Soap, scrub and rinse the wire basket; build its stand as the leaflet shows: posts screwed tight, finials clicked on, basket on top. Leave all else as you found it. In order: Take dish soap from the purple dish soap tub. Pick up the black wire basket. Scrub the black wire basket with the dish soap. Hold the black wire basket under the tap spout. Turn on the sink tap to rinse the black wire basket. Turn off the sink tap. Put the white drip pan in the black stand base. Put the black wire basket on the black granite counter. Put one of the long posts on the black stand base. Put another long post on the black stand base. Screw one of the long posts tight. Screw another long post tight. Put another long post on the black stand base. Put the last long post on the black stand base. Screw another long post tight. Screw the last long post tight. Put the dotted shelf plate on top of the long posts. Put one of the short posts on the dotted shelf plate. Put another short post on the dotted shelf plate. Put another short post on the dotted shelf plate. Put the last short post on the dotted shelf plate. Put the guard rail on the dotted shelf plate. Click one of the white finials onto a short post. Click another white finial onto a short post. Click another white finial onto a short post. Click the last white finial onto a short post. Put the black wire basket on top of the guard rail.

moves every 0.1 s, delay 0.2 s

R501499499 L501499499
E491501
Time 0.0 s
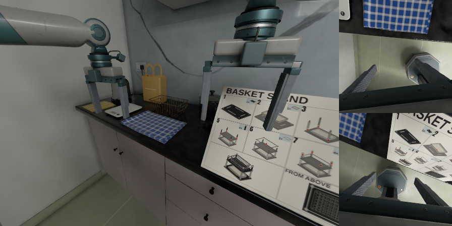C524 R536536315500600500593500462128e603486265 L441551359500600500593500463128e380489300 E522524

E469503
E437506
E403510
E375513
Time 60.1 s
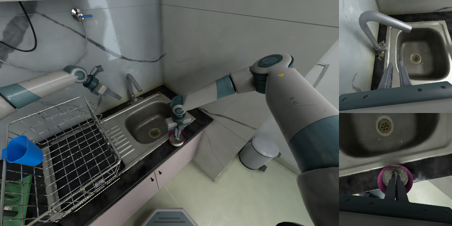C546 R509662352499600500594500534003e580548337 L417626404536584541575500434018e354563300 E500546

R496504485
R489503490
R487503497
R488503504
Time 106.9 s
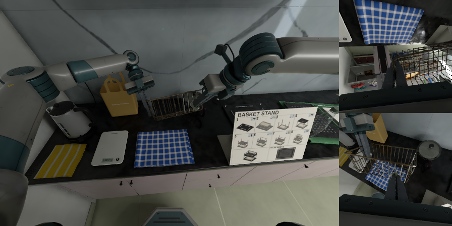C546 R521587344465587535590520540003e628527308 L477607347536570438591487538005e390554330 E500546

R440502477e441485537
R441502477
R443502477 L501497498500500499500
R447501479500498501500 L501497498500499500500
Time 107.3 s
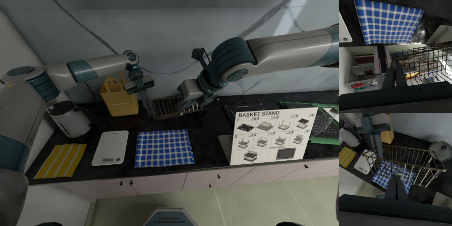C546 R503587337466587536590519540003e610521320 L477607347536570438591486538005e391554329 E500546

R454500481 L501496498500498500500
R469494486501499499500 L501496498500497501500
R484488489502501496500 L502495498500497501500
R496482493504502493500 L502495498500497501500
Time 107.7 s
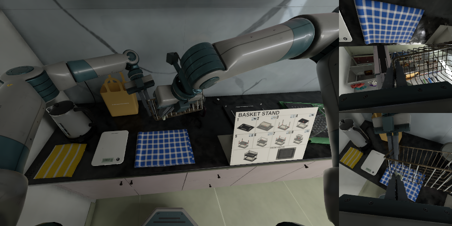C546 R487587331466587535589519541003e592518327 L477606347537570439591487539005e391553329 E500546

R502480494504502492500 L502495497500496501500
R503484496 L501496498500497501500
hold
L501498499
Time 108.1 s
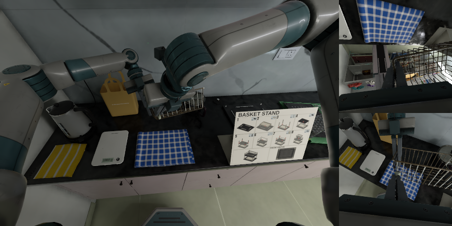C546 R486582329473588539591510540003e584510327 L477605347538571440589489543005e390552329 E500546

hold
hold
hold
hold
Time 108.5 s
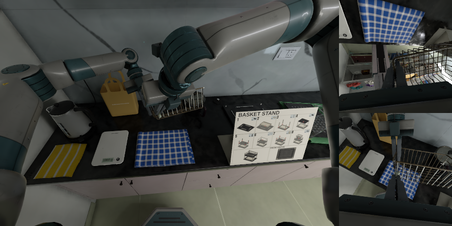C546 R486581329474588539591510540003e584509326 L477605347538571440589490544005e390552329 E500546

hold
R502499498 L501499499
L502499499
hold
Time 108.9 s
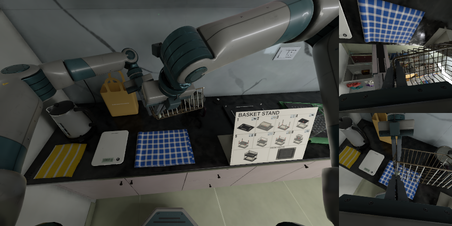C546 R486581329474588539591510540003e584509326 L477605347538571440589489544005e390552329 E500546

hold
hold
hold
R500496502503501495500 L502494498499496502500
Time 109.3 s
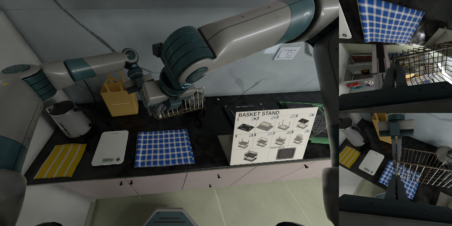C546 R487581329474588539591510540003e584509326 L478605347538571440589490544005e390552329 E500546

R501493506507502491500e477480497 L503489497499491505500e498487499
R504489508509502488500 L505483495498486508500
R508487507510500488500 L506479494497482510500
R511484506510498488500 L509477494496481511500
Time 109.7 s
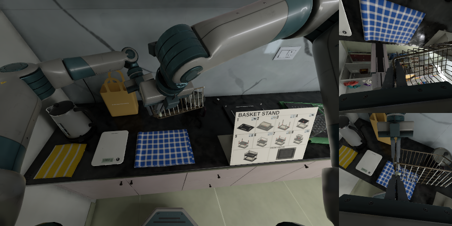C546 R487580331481588544592501539003e579504325 L478603346538572442586495551005e389549328 E500546

R514483506510497489500 L512476495495480511500
R516481506510497489500 L514476497495481510500
R516481506511498489500 L515477497494481510500
R513485508512501488500 L514479498494482509500
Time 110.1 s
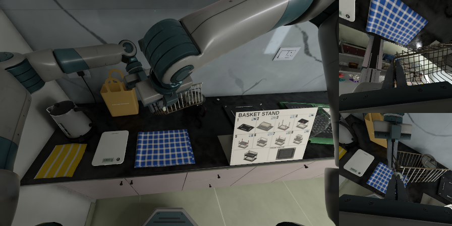C546 R491575333491584553590484540003e575497322 L482596345541574447572509568005e388541327 E500546

R509493510513504488500 L513481497494485507500
R504505514513506489500 L510485498496489505500
R497516518512507491500 L507489499498492503500
R485524519 L505493499499495502500
